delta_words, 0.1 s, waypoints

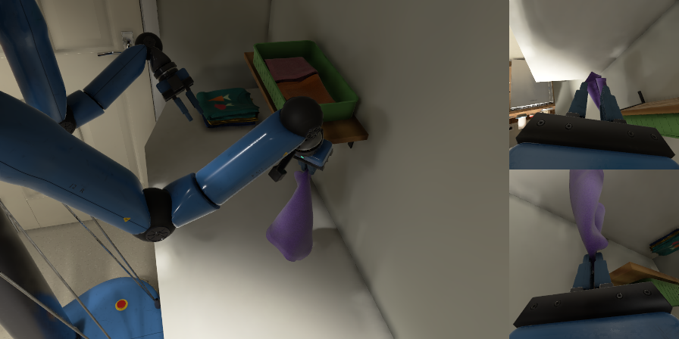R 168 595 631, 26 88 39, -84 1 54, 9. L -126 666 900, 60 65 -47, 79 -36 50, 26. Base. Camera 1759, 5 70 72, 100 -7 0

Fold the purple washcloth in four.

R near 1 tipleft 1 close 4 L away 1 tipaway 0 B500500500
